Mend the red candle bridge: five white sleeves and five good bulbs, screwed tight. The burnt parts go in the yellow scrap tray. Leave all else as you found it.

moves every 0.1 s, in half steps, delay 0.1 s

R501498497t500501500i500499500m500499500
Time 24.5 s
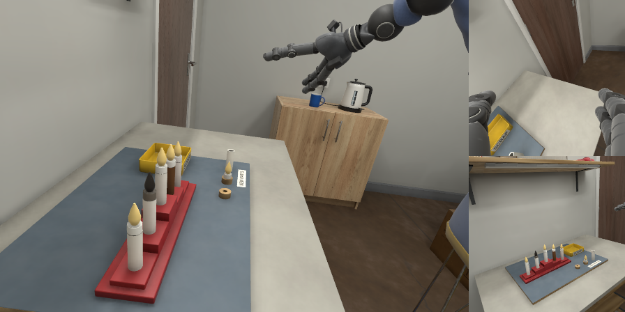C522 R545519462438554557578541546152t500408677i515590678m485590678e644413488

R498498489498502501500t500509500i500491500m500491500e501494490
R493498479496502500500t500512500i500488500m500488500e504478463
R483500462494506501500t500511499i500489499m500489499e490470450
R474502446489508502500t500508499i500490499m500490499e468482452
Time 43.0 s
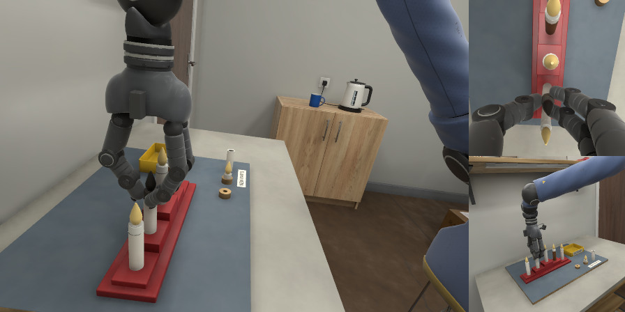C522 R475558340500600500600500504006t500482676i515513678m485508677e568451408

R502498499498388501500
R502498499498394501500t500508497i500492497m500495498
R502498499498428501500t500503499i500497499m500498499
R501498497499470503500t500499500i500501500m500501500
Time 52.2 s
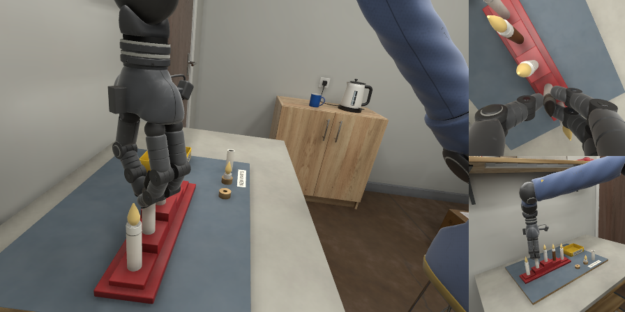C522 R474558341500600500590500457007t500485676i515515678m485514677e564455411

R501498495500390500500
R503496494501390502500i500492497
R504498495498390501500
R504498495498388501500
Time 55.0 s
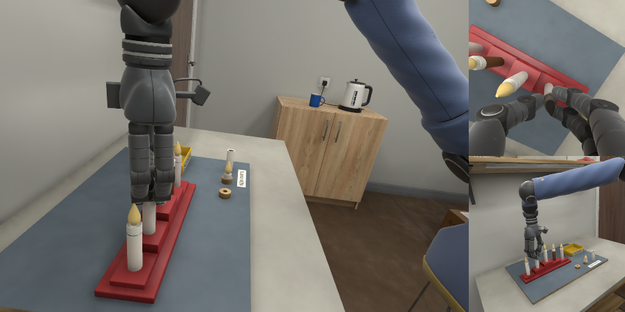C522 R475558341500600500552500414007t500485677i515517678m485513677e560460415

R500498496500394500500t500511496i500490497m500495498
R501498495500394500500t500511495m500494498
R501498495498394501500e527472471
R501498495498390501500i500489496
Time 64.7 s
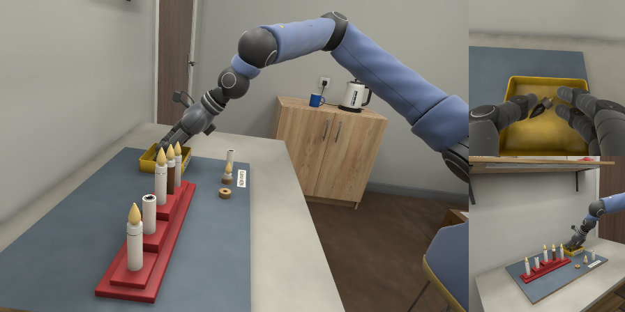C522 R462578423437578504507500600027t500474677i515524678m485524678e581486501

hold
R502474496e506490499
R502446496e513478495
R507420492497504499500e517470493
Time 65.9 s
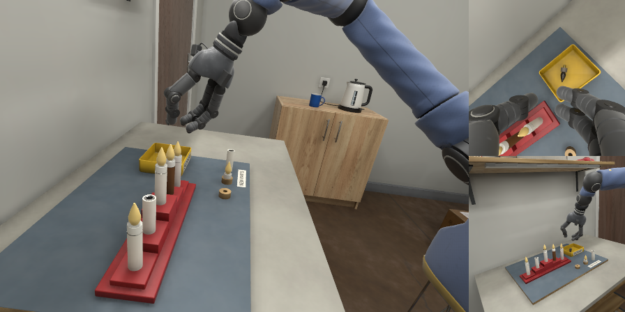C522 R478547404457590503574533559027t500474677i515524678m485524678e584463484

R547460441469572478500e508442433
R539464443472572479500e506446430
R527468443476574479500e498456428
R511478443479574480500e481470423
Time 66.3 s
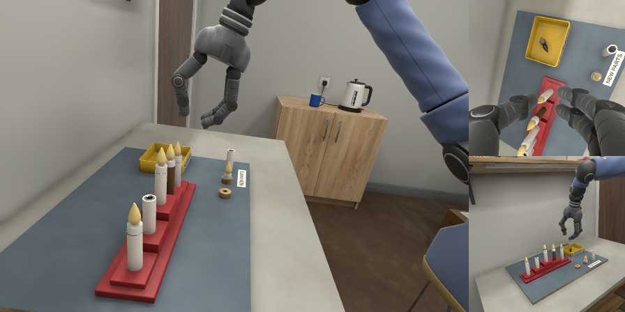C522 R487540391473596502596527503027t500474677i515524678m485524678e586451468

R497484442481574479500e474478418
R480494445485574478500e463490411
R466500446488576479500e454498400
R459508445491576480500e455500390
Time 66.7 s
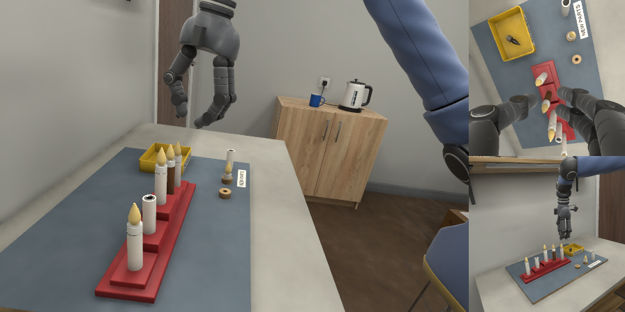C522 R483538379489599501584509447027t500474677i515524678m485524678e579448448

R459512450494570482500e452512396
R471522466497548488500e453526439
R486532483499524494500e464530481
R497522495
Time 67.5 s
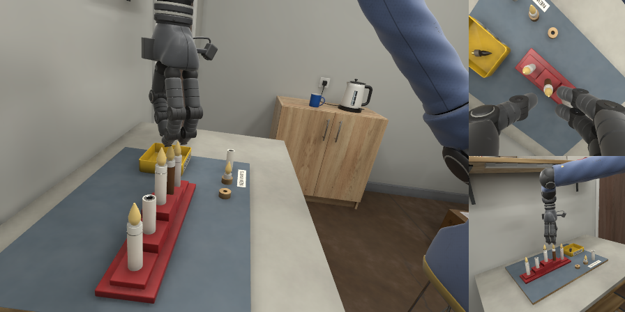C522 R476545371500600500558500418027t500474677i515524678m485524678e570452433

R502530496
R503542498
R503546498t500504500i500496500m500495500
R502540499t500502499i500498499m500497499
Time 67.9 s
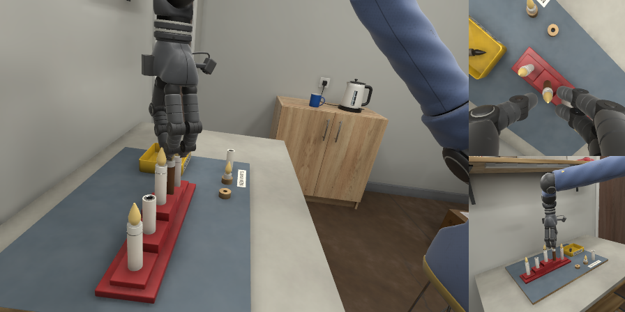C522 R476554371500600500558500418026t500475677i515524678m485523678e566456437

R503528498t500506498i500495498m500495498
R503514498t500501500i500499500m500499500
Rt500504499i500497499m500496499
Rt500507498i500494499m500494499
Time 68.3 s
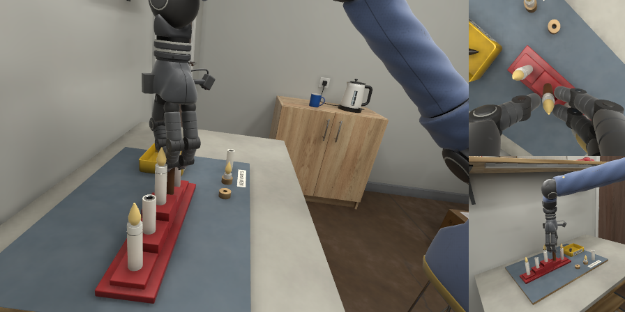C522 R476558371500600500558500418018t500479676i515520677m485520677e565458439

Rt500499500i500501500m500500501
Rt500496501i500500501m500500501
R501496497t500496502i500499502m500498501
Rt500497501m500496500
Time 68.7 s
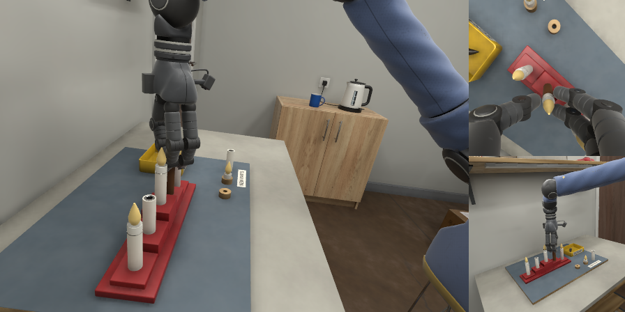C522 R476558371500600500558500418017t500478676i515519678m485517678e565458439

R502496499i500496500m500495500
Ri500494500m500495500
R502498499i500494500m500495500
Rt500503499i500498499m500498499
Rt500510497i500493497m500493497
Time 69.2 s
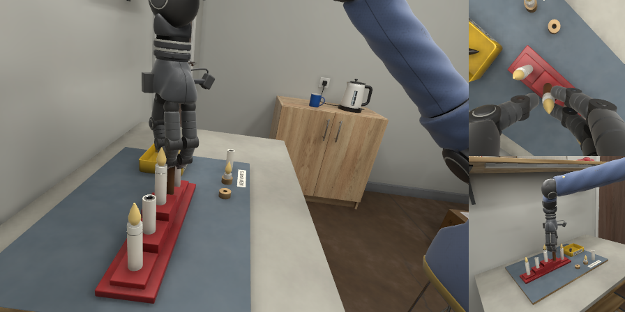C522 R476558371500600500558500418014t500477676i515514679m485512679e565458439

R500500500501498502500t500517494i500488494m500488494
R502500499499486503500t500518492i500485493m500486493e502496496
R502500496500466500500t500515493
R502500496500436500500t500516494i500484494m500487495
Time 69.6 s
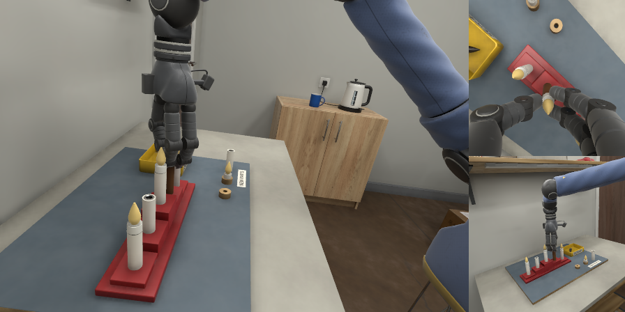C522 R476558371500600500564500423005t500483674i515512677m485509676e566457438

R500498496500410500500i500485494
R501498495500398500500e516474472
R500498493501396502500t500516493
R500498493499396503500
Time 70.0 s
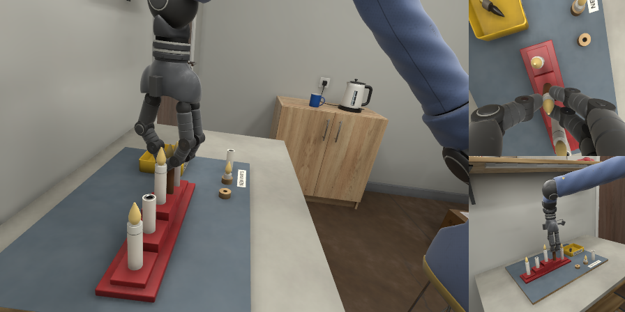C522 R476558371500600500598500481005t500483675i515512677m485509677e570450432

R501498495498396501500e522476469
R504496495500396500500
R503498494501396502500
R504498495499400503500
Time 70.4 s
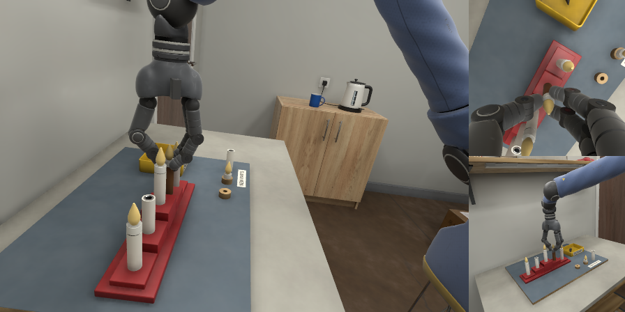C522 R476558370500600500583499556004t500484675i515512677m485509677e576444424

R504498495498406501500t500513494i500487494m500489495
R504498495500436500500t500506498i500494498m500495498e502498492
R502498496500472500500t500499500i500501500m500501500
R502498499498488501500t500498500i500502500m500502500e487510514
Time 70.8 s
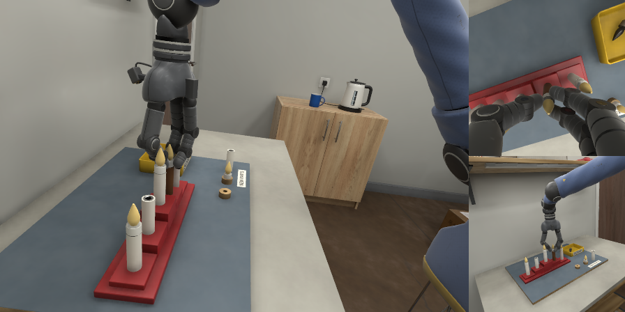C522 R476558370500600500538500592006t500483675i515513678m485510677e578442422

Rt500497500i500503500m500503500e486514515
R502498499500534500500t500497500i500503500m500503500
R499498498500580500500m500503500
R497498499500604500500t500501500i500502500m500503500
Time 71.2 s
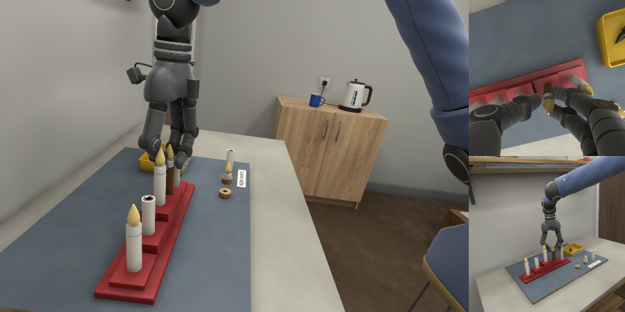C522 R476558370500600500552500585012t500479675i515517678m485513677e575445427

R498498501500608500500t500503500i500501500
R501496502502606499500e462542534
R503496501502606499500
R501498502502602499500m500498500
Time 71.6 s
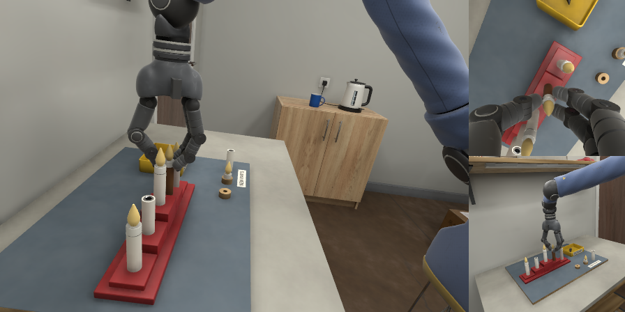C522 R476558370500600500598500520013t500481675i515518678m485516677e568453435

R503498501500602500500
R503498501500602500500t500502501i500496500m500501500e476532518
R503498501502602499500m500501500
R503496501502596499500t500502501i500496500
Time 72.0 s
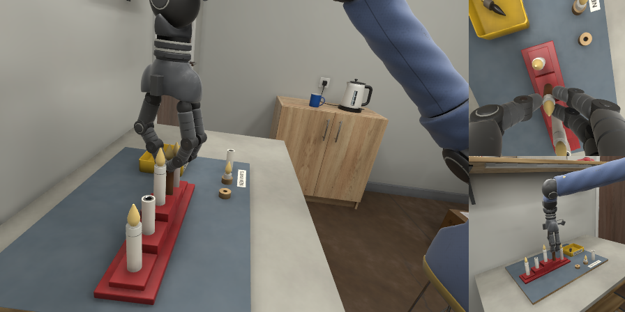C522 R476558371499600500589500454012t500482675i515517678m485517678e565458439

R503498498500560500500t500501501i500496500
R503498498t500502499i500498499m500497499
R503496498500502500500t500510496i500493497m500491497
Rt500517492i500488494m500485494
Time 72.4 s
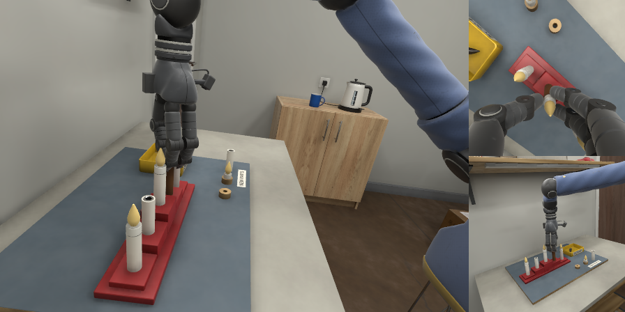C522 R476558371499600500558501418010t500483677i515513678m485518678e562462442

R501498497500494500500t500512495i500492497m500489496e501494490
R501496497500460500500t500510496i500494498m500490497e513478479
R500496496500422500500t500508497i500496499m500491497
R500496496500404500500e515476473
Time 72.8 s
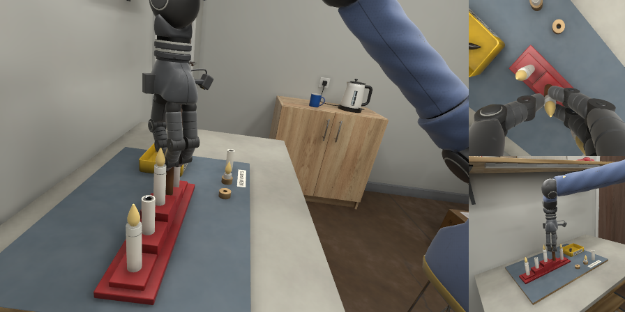C522 R476558371500600500574500432006t500485676i515511677m485516678e565458439

R498496497500400500500t500510496i500495499
R500498496501398502500t500511495i500494498m500490496
R501498495499396503500e519472473
R501498495498396501500t500510496
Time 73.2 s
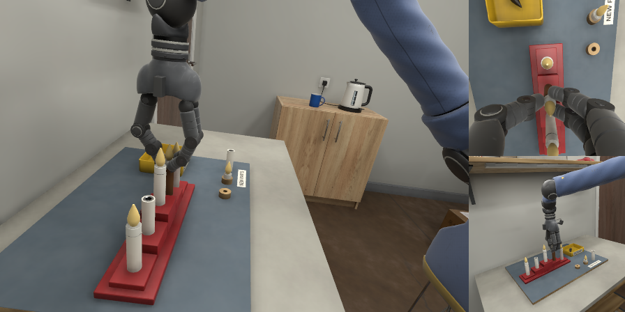C522 R475558370500600500600500504005t500486676i515511677m485516678e570452433

R503498494500396500500m500490497
R504498495501394502500
R504498495499390503500
R505498497498406501500t500506498i500497499m500494498
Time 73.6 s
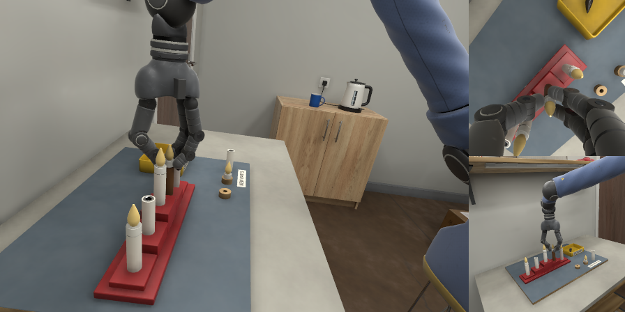C522 R475558370500600500567500575005t500485676i515510677m485516678e575445426

R505498497500442500500t500501500i500499500m500499500
R503498498500492500500t500499500i500501500m500501500e488512507
R502498499500546500500t500498500i500503500m500503500e473528529
R500500500500582500500t500497500i500504500m500504500
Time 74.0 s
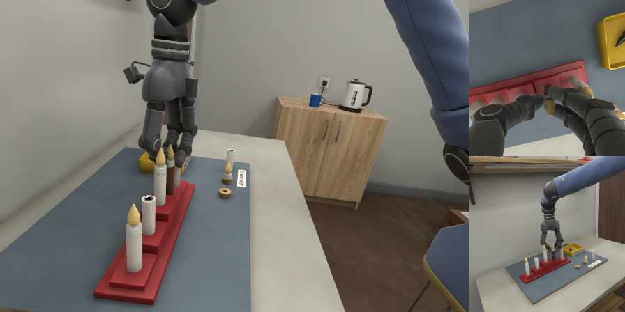C522 R476558369500600500543500590008t500484676i515511677m485518678e574446427

R502498499500588500500t500496499i500505500m500504499e474528522
R503498498500584500500i500504500m500503499e481522515
R502496499500582500500m500500499
R502496499500592500500m500499500
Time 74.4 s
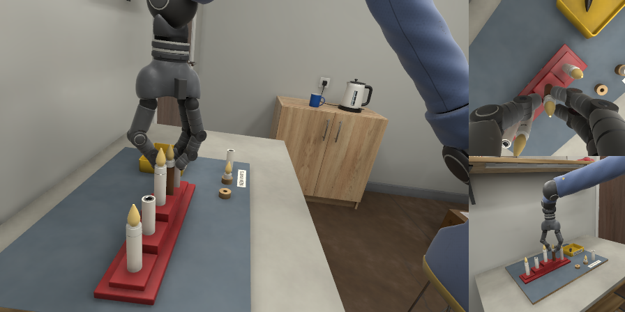C522 R476558370500600500589500545016t500480676i515516677m485521677e571451432

R500498500502600499500
R502498499502602499500e474530515
R503498501500602500500t500499501i500502501m500500501
R504496500500600500500i500501500
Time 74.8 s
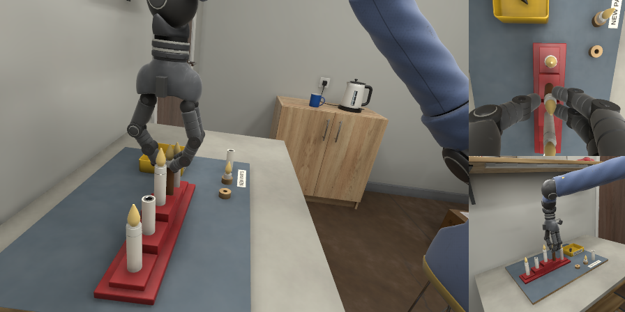C522 R475558370499600500596500471017t500479675i515517677m485520677e566457438

R504498500502598499500t500503499i500498499m500497499e477530513
R503498501502580499500t500508497i500494498m500494498
R502498499500540500500i500494499m500494498
R501498497500510500500t500505499
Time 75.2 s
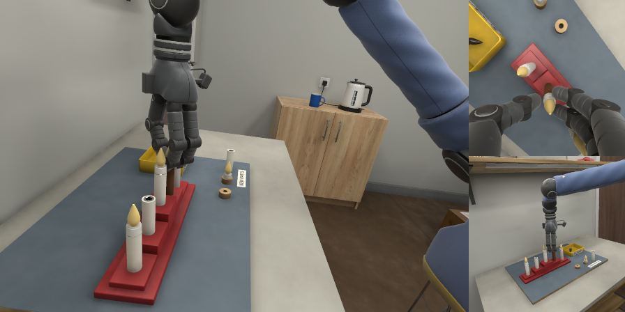C522 R476558371500600500562501422013t500482675i515516677m485518677e563461441

Rt500500501i500498500m500501500
Rt500498501i500499500m500502501
R503496498t500500501i500498499m500501500
Rt500504498i500495498m500498499e505494493
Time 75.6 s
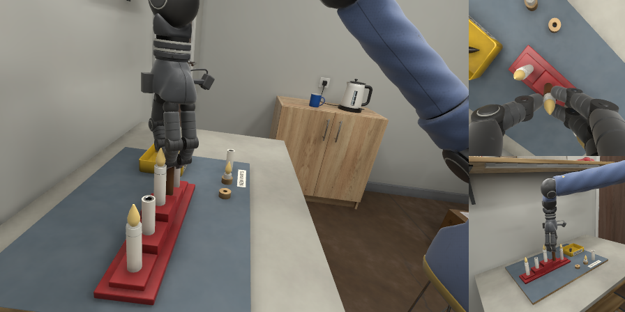C522 R476558371500600500558500419011t500483675i515515677m485517677e562461441

Rt500507497i500494498m500495498
Rt500504498i500496499m500498500
Rt500504499i500496499m500498500
Ri500495499
R502498496500482500500
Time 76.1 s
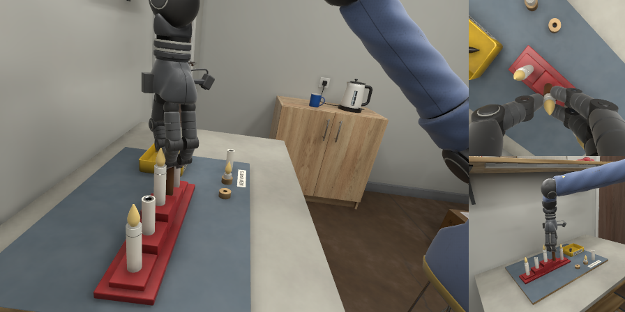C522 R476558371500600500558501419008t500484675i515515677m485515676e563460440

R501498497500442500500t500505499m500498500e507486484
R501498497500410500500t500506498i500495498m500498500
R501498495500400500500t500507497i500494498m500497499
R501498495500400500500t500508497i500492498m500495499e517474474
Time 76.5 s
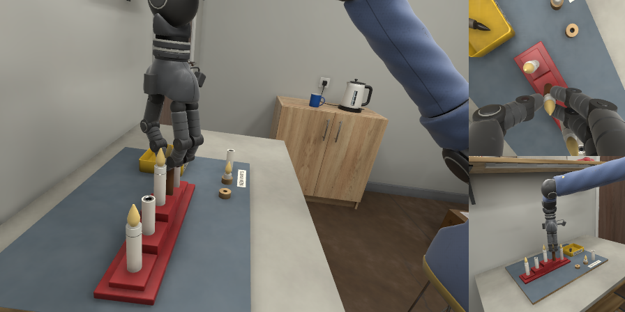C522 R476558370500600500590500456008t500484675i515514677m485515677e566456436

R502498496501396502500i500492497
R504498495499394503500t500508497i500491497
R504498495498396501500t500509496m500495498e521476472
R505500497500398500500
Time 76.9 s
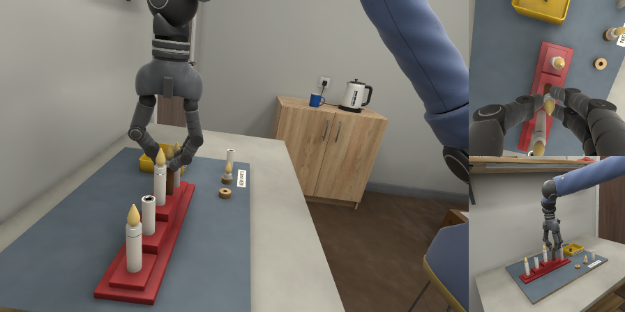C522 R476558370500600500594500533007t500484675i515513677m485514677e572448430

R505498497501396502500
R505500497500394500500t500508497i500493498m500496499
R506500499500424500500t500503499i500497499m500498500
R504498500498464501500t500499500i500501500m500501500e499502503
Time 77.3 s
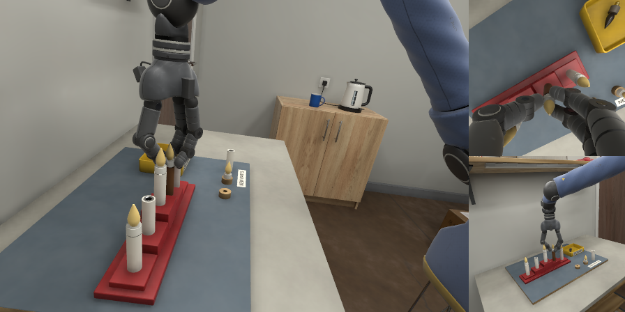C522 R476558369500600501544499590006t500484675i515513677m485514677e577443423

R502500499498518501500t500498500i500502500m500502500e478522529
R500500500500568500500t500497500i500503500m500504500
R500500500500588500500i500504500
R501498497500588500500m500503500e476526518
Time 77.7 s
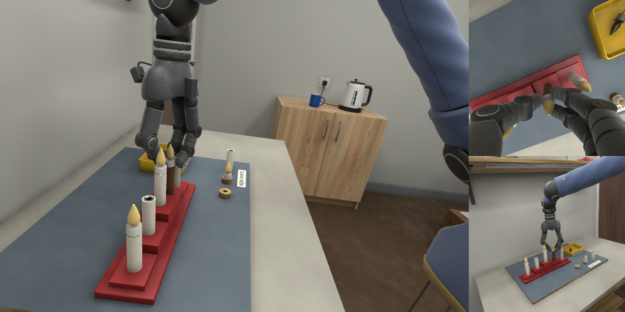C522 R476558370500600500565500576012t500481676i515515677m485517677e573448430

R501496497500584500500
R501496497502586499500t500499500i500503500
R500496500502596499500t500498501m500502501e474530515
R500498500500602500500
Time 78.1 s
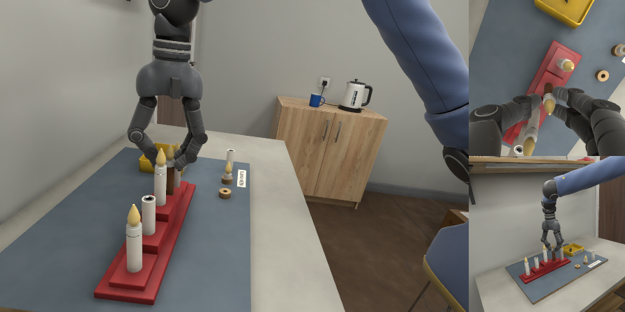C522 R476558370500600500598500519016t500480676i515518677m485519677e569453434

R503496501500602500500i500502501
R504498502502602499500t500504500i500496500m500496500e475530517
R504498500502602499500i500496500m500496500
R505498497500594500500t500505500i500495500m500496500
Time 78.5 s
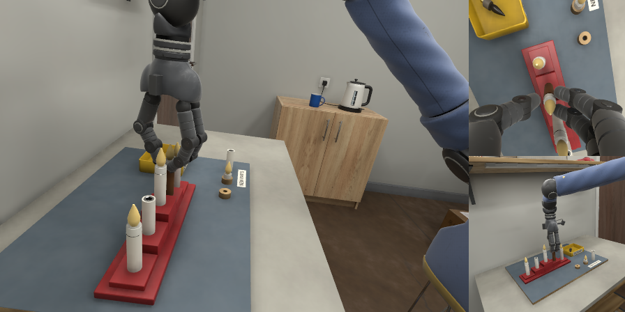C522 R476558371500600500583500444015t500480676i515518678m485518678e564459439

R503498501500558500500t500504500i500496500m500496500
R503498501500520500500t500499500i500501500m500496500
R502496496500504500500t500501500i500499500m500501500
Rt500505498i500496499m500498499
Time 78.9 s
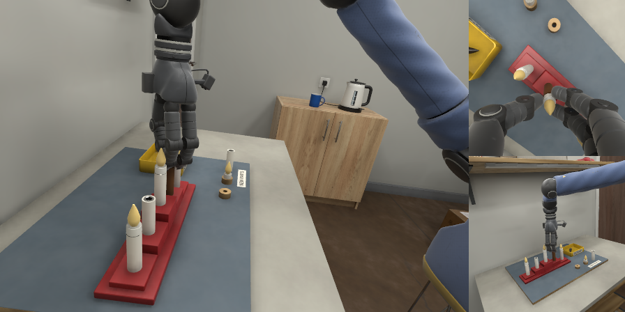C522 R476558371499600500558500418011t500482677i515516678m485515678e562461441

R501498497500494500500t500509497i500493498m500496498e502494487
R501498497500460500500t500507497i500495498e514478476
R500496496500422500500t500507498i500494498m500496499
R500496496501404502500t500508497i500493498m500496499
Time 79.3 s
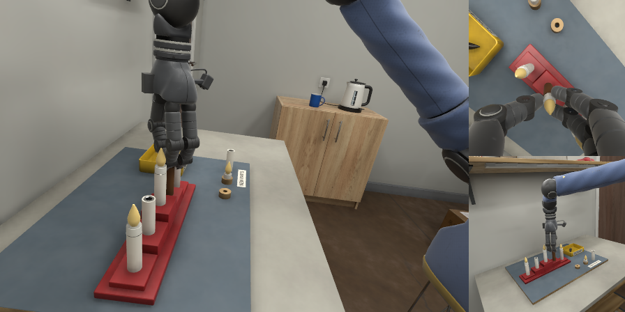C522 R476558371500600500573500432008t500484676i515515678m485514677e565457438

R502498496501400502500t500509496i500492497m500495498e517474474
R502498496500398500500t500510496i500491497m500494498
R502498496500396500500
R502498496498396501500t500510496i500490497m500493498e521474472
